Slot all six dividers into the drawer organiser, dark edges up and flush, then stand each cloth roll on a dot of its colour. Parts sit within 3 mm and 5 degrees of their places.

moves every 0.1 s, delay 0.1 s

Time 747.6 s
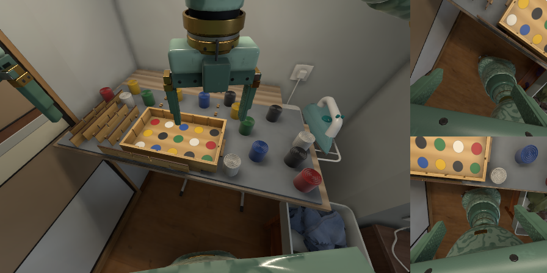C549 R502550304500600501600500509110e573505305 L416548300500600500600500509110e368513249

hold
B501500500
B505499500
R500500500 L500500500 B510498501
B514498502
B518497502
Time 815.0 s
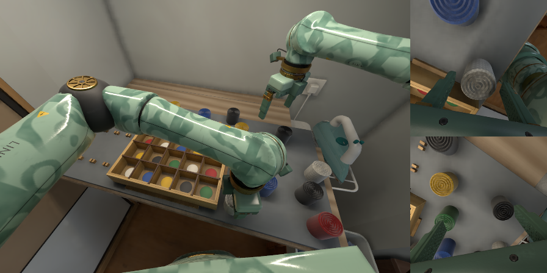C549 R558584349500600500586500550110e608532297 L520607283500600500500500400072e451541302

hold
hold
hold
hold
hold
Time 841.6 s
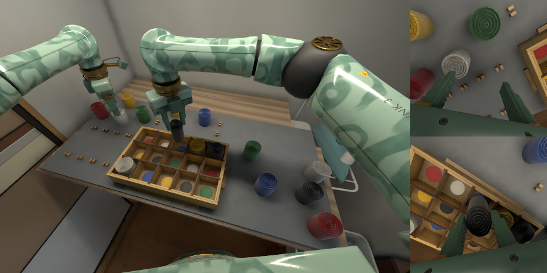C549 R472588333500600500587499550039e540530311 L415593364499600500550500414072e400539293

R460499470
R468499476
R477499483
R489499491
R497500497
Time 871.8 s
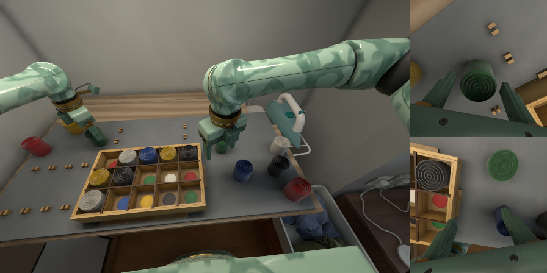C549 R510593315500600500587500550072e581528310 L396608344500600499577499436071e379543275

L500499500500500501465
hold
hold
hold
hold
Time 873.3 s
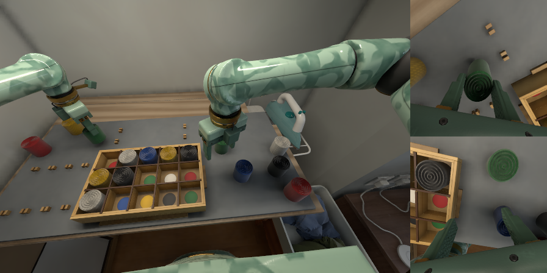C549 R510593315500600500587500550072e581528310 L399598343500600500577500436041e377539273

L532465477
L540475472
L543484469
L545490468
L546495467
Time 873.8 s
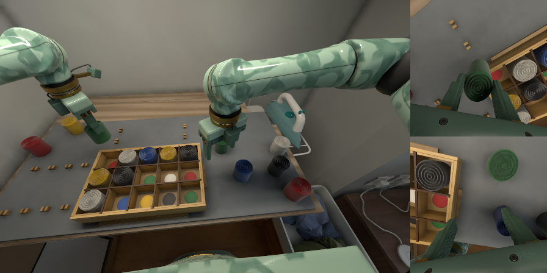C549 R510593315500600500587500550072e581528310 L419586328499600500577501436041e375530270

L547498467
L547499468
L547500467
L546500467500500500500
L545501468
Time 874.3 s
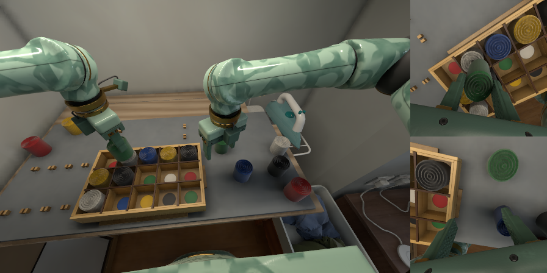C549 R510593315500600500587500550072e581528310 L444585310499600500577501436041e381526276

L536505475
L524508483
L512506491
L504502496
hold
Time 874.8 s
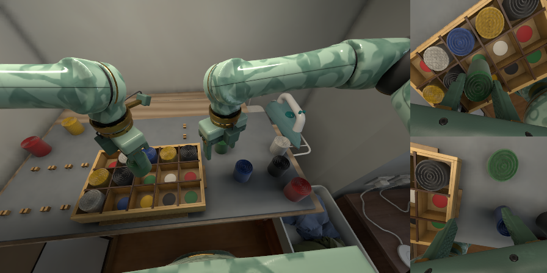C549 R510593315500600500587500550072e581528310 L455588302499600500577500436041e386525281

hold
L499507500
L499516500
L499523500
L500526499
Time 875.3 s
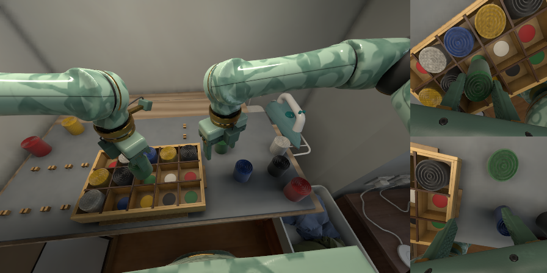C549 R510593315500600500587500550072e581528310 L455594302499600499577500436041e386529282

L500526499
L500524499
L500518500
L500510500
L500504499
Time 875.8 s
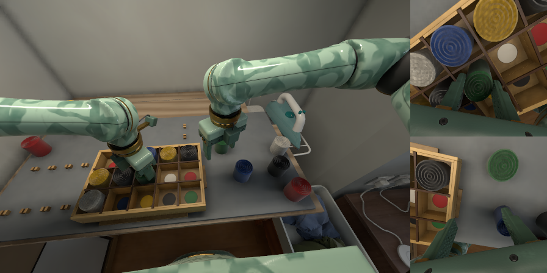C549 R510593315500600500587500550072e581528310 L455605302499600500577500436041e386536283

L500501499
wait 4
L500500499
hold
hold
L500501499499500500522
hold
hold
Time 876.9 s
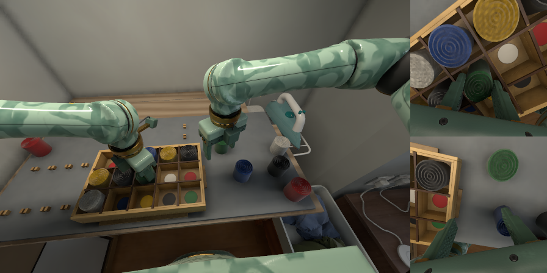C549 R510593315500600500587500550072e581528310 L454606302499600499577500436062e386537283

L500499500
L500493500
L500482500
L489478502501498500500
L469482508500495500500
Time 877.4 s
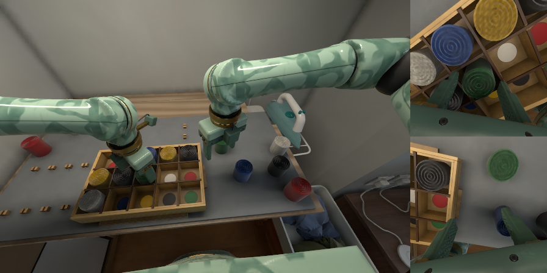C549 R510593315500600500587500550072e581528310 L454601302500600499577500436063e385533281

L454489512500494500500
L448496513500493500500
L448499514500493500503
L448500514500493500500
L447500514500492501500
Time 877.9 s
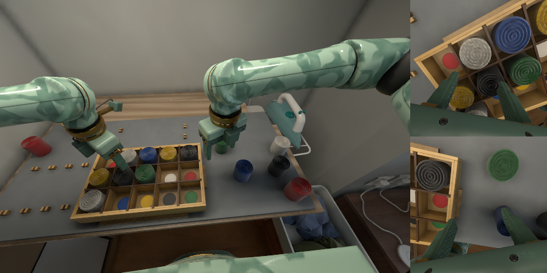C549 R510593315500600500587500550072e581528310 L429597310501600500584499446066e371534264

L447500513500492501500
L448500514500493501503
L448500514500493501500
L447500514500493501500
L447500514500492500500
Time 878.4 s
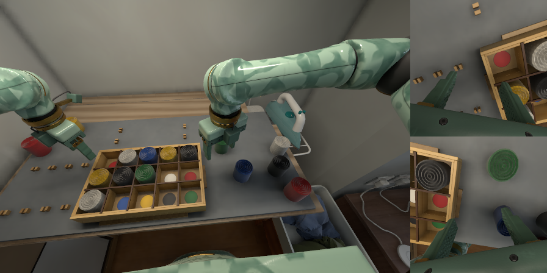C549 R510593315500600500587500550072e581528310 L400597317500600499591499458069e366536253

L448500514501492500503
L448499515501493501500
L448499515500493501500
L448500515500492501500
L448500515501492501500
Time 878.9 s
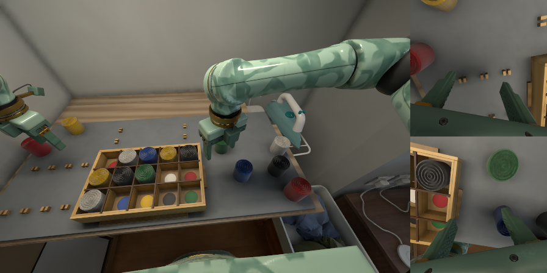C549 R510593315500600500587500550072e581528310 L372597325501600499596498471072e366537254

L448500515501493501500
L454501513501494501500
L465502510500495502500e511499520
L479502507500497502500
L491500504
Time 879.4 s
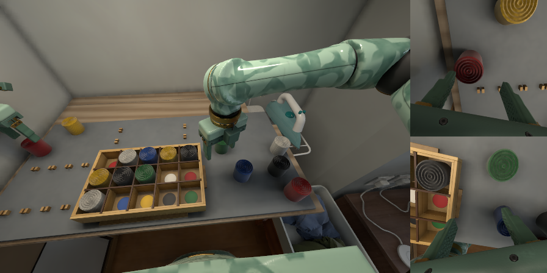C549 R510593315500600500587499550072e581528310 L349598331501600499598498482072e370538263

hold
hold
hold
hold
hold
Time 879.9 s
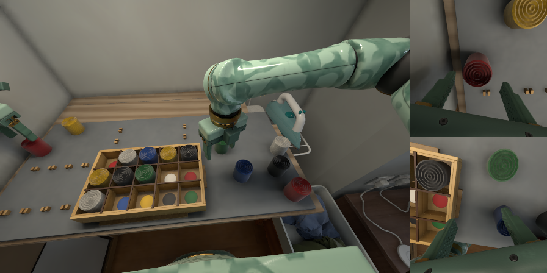C549 R510593315500600500587500550072e581528310 L347598332500600500598500482072e371538265

L501499501
hold
hold
hold
L499508500
L498517501501499500500
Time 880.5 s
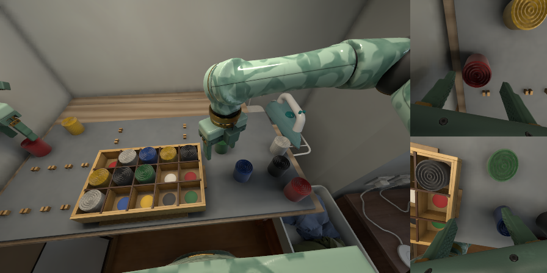C549 R510593315500600500587500550072e581528310 L347599333500600500598500482072e372538265

L498519502
L499515501
L500510499
L500506499
hold
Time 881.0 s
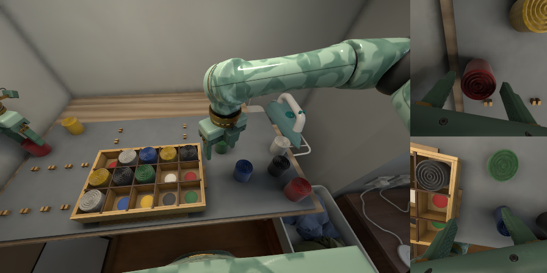C549 R510593315500600500587500550072e581528310 L346607333500600500599500483072e372542266

hold
L501499500500500500464
hold
hold
hold
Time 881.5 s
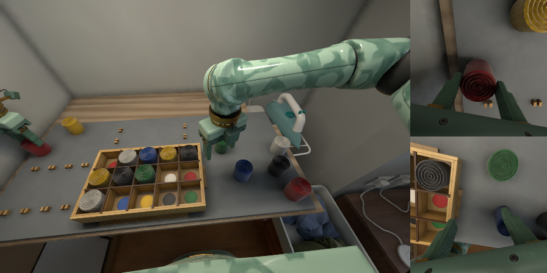C549 R510593315500600500587500550072e581528310 L346607333500600500599500483050e372542266

hold
hold
hold
hold
hold
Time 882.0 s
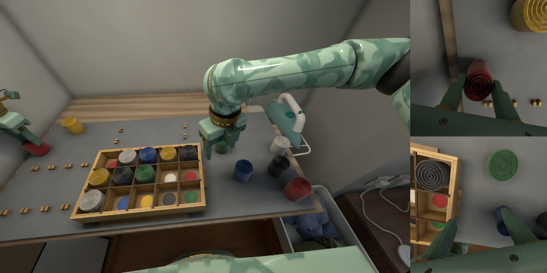C549 R510593315500600500587500550072e581528310 L346607333500600500599500483041e372542266

L500500499500500500492
hold
L499501498
L499501498500500500504
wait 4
L501489498
L505476498499501501500
L518466495500504500500
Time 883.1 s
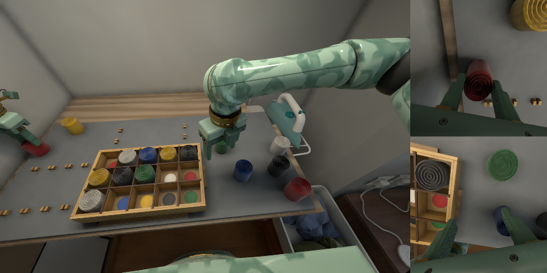C549 R510593315500600500587500550072e581528310 L347604333500600500599500483041e371540264

L532463492500507500500
L542469489500509500500
L550479488499510499500
L554488488499511499500
L555494488499511499500e497494492
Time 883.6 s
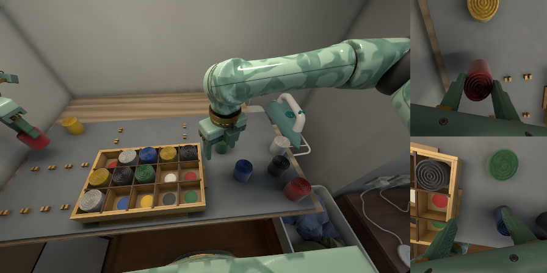C549 R510593315500600500587500550072e581528310 L367589328499600501595501469041e366534255

L556497487499511499500
L556498487499511499500
L556499487500512499500
L556500487500512499500
L555500487499511499500
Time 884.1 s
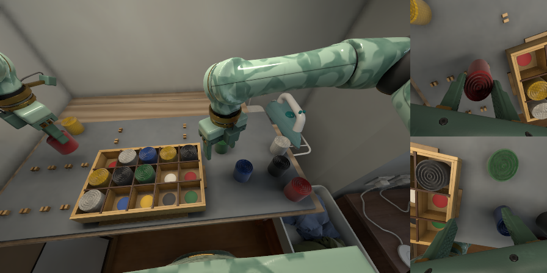C549 R510592315500600500587500550072e581527310 L397588321499600501586501449041e367532255

L554499487499511499500
L545499489500509499500
L533500492500507499500
L518500496
L506500498
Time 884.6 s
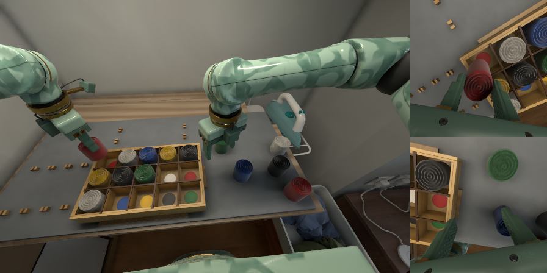C549 R510592315500600500587500550072e581527310 L419588316499600501577501436041e370531262

hold
hold
L501506501499500499500
L502514503498500499500
L502522502
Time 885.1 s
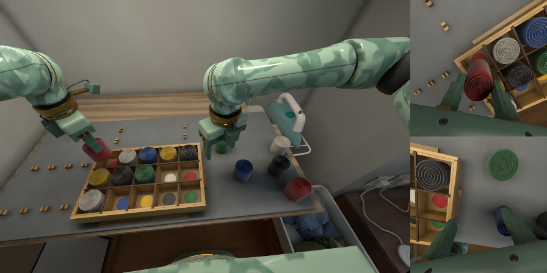C549 R510592315500600500587500550072e581527310 L420590316501600499577499436041e371533264

L501526500
L500527499
L500524499
L500517500
L500510500
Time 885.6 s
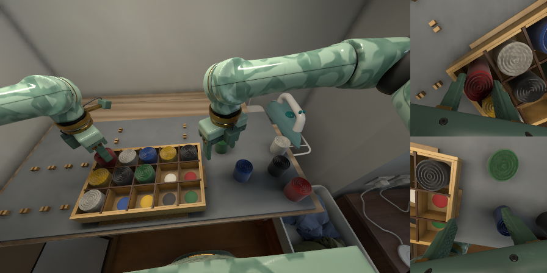C549 R510592315500600500587500550072e581527310 L421604316501600498577498436041e371539264

L500504500
L500502499
hold
hold
L500501499499500500522
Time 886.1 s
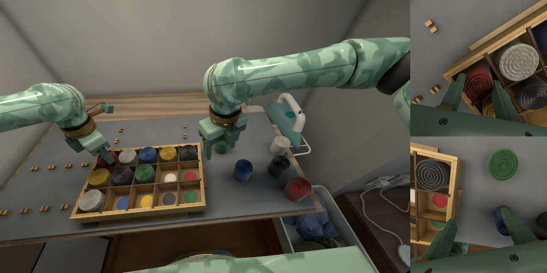C549 R510592315500600500587500550072e581527310 L420605316501600499577499436041e371539264

hold
hold
hold
L500495500
L500486500e500491500
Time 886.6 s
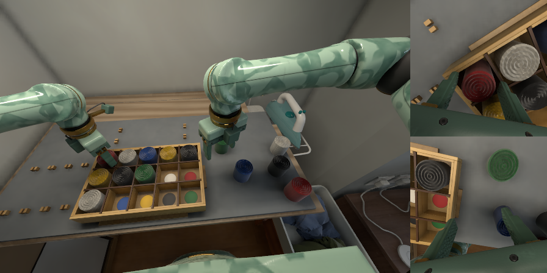C549 R510592315500600500587500550072e581527310 L421606316501600498577498436063e371539265

L498478507501500500503e501487501
L494472518
L489475529500500500506
L486484538500500501500
L487492536
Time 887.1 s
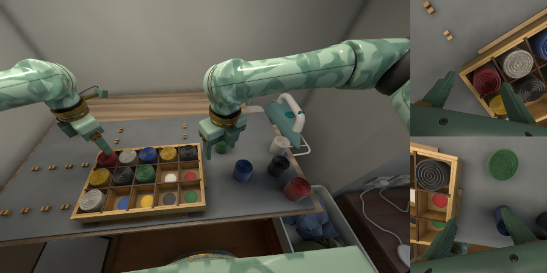C549 R510593315500600500587499550072e581528310 L418595324501600499577499436072e373534267

L490497528501500501500
L494499516
L498500506
hold
hold
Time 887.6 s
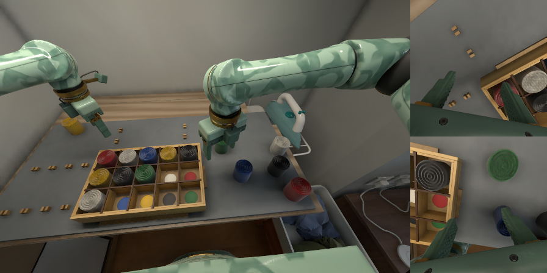C549 R510593315500600500587499550072e581528310 L413593337500600499577500436072e378534274

hold
B499502498
B497509493
B495518487
B493527482
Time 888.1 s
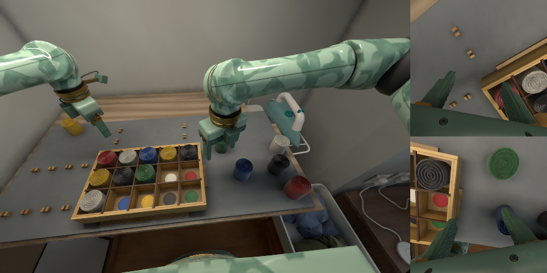C549 R510593315500600500587500550072e580528310 L413593336500600500577500436072e377534273

B491534477
B489539473
B488541471
B489541471
B490539473
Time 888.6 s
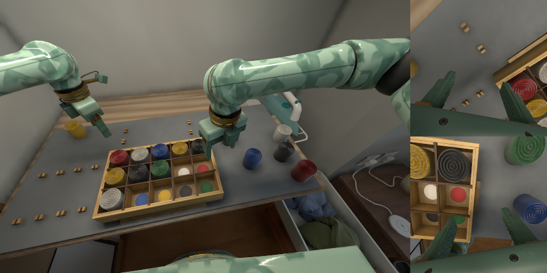C549 R510593315500600500587500550072e581528310 L413593337500600500577500436072e378534274

B490535477
B492528481
B495519487
B497509494
hold
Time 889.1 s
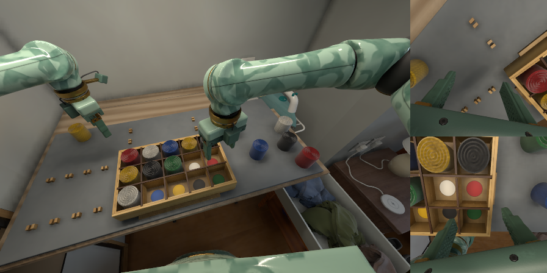C549 R510593315501600500587499550072e582528310 L414594337500600500577500436072e378534274

hold
hold
hold
hold
hold
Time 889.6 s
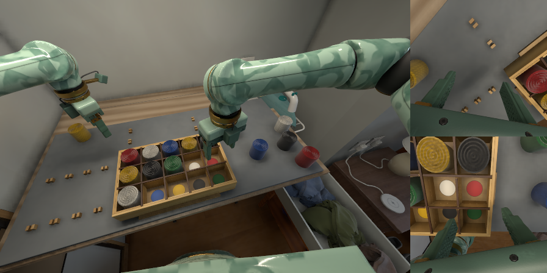C549 R510593315500600500587499550072e581528310 L413593336500600500577500436072e378534274

R505501509500496500500 L492501502500499500500
R509502520500492500500 L482502506500497500500
R514504532500488500500 L470504511500496500500
R518506541500484500500 L461506515500495500500
R519507544500483501500 L457507516500494500500
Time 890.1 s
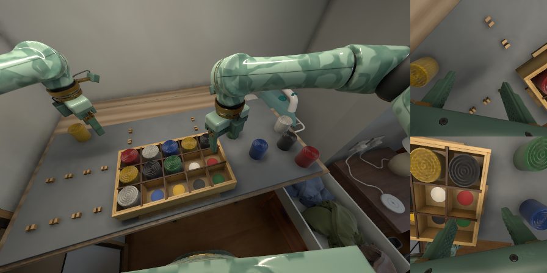C549 R516595328500600500576500565072e585532309 L401595341500600499580499440072e377536273

R520506545500483501500 L456507516501494500500
R520506545501482500500 L456507516501494501500
R519506543501483500500 L458506515500494501500
R516505535501486500500 L467505513500495501500
R511503525501490500500 L477503508501497501500
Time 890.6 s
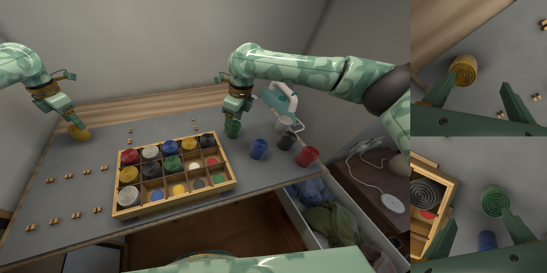C549 R527598350500600499553501585072e585540309 L380599349501600499586499449072e381539277

R506501513501495500500 L488501504
hold
R500499500
L501499500500499500500
hold
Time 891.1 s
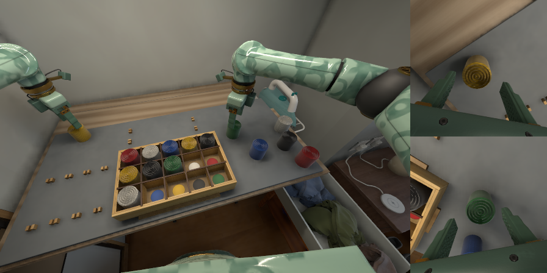C549 R528598354500600500549500587072e584541310 L376600351500600500587500451072e382540278

hold
L498507499
L497515499
L498517500
L499514500
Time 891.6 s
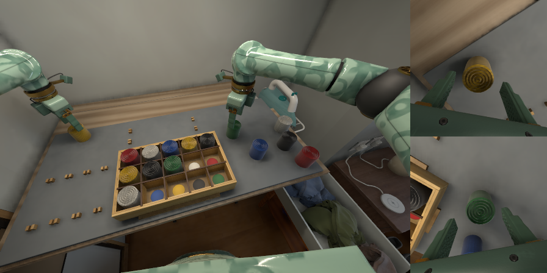C549 R528598354500600500549500587072e585541310 L376605351500600500587500451072e382542279

L500509499
L500505499
hold
hold
L500499500501501500464
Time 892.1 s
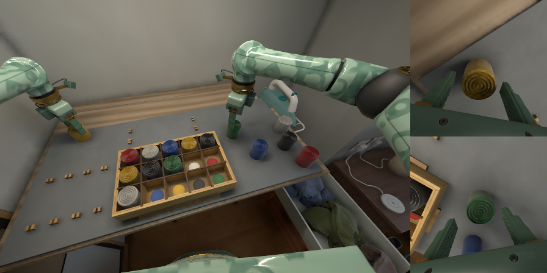C549 R528598354500600500549500587072e585541310 L376608351500600500587500451072e383544279

hold
L500500499500500500500
hold
hold
hold
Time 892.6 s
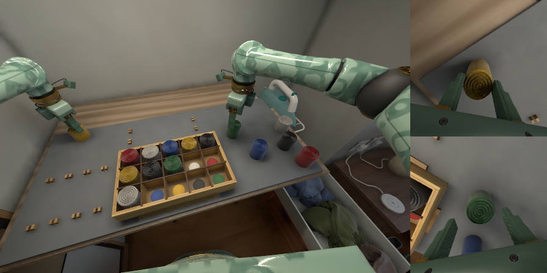C549 R528598354500600500549500587072e584541310 L375608351500600500587500450042e382544279

hold
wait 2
L501488499500500500495
L504476498
L514464496e494480494
L527459493e493478492
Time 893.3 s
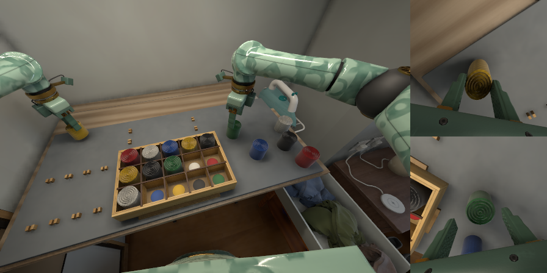C549 R528598354500600500549500587072e585541309 L377601350500600501587500450039e381539277

L538465489e493481491
L545475486e495484493
L549484484499500500500
L552490482
L552494480
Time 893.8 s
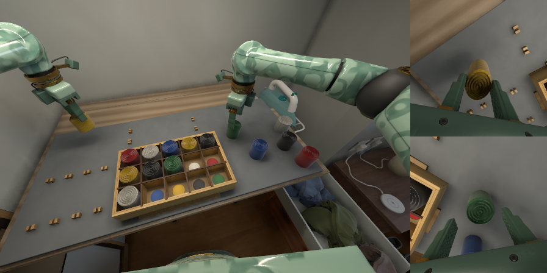C549 R528599354500600500549500587072e585541310 L396587344499600501587501450039e378532274

L552497479
L551499478500500499500
L551500476
L551500475
L550499474
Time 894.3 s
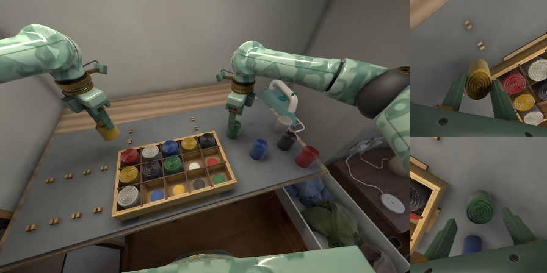C549 R528599354500600500549500587072e584541310 L426586332499600501587501451039e381528276

L549499472
L549499471
L548500470
L547500469
L546499467
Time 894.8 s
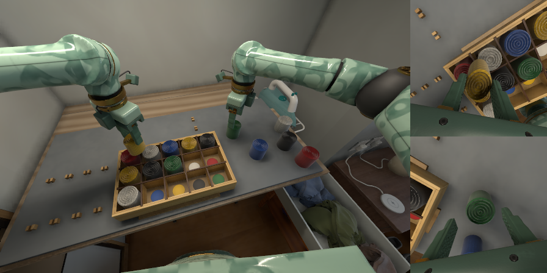C549 R528599354500600500549500587072e584541310 L452586316499600501587501451039e389523284

L546499466
L545500465
L542501466
L532505472
L522508481
